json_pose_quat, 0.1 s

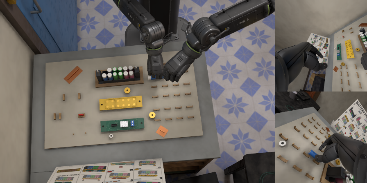R 441 -50 58, 0 0 -100, 100 3 0, 11, tips 13 23 104, 12 56 105, 6 37 62, -8 34 56, -18 33 50. L 542 -18 282, 19 -11 -97, -52 83 -20, 11, tips 12 -23 105, 13 -56 106, 5 -37 62, -8 -34 55, -18 -33 50. Base. Camera 960 -101 1364, -32 -3 -95, 7 100 -6
{"right": {"position": [0.441, -0.050, 0.058], "rotation": [0.003, 0.697, 0.717, 0.000], "gripper": 0.011, "thumb": [0.013, 0.023, 0.104], "index": [0.012, 0.056, 0.105], "middle": [0.006, 0.037, 0.062], "ring": [-0.008, 0.034, 0.056], "little": [-0.018, 0.033, 0.050]}, "left": {"position": [0.542, -0.018, 0.282], "rotation": [0.076, -0.279, 0.954, -0.082], "gripper": 0.011, "thumb": [0.012, -0.023, 0.105], "index": [0.013, -0.056, 0.106], "middle": [0.005, -0.037, 0.062], "ring": [-0.008, -0.034, 0.055], "little": [-0.018, -0.033, 0.050]}, "base": [0.000, 0.000, 0.000]}

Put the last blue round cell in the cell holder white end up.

{"right": {"position": [0.441, -0.050, 0.056], "thumb": [0.013, 0.022, 0.105], "index": [0.013, 0.056, 0.105]}, "left": {"position": [0.542, -0.018, 0.281], "ring": [-0.008, -0.034, 0.056]}}
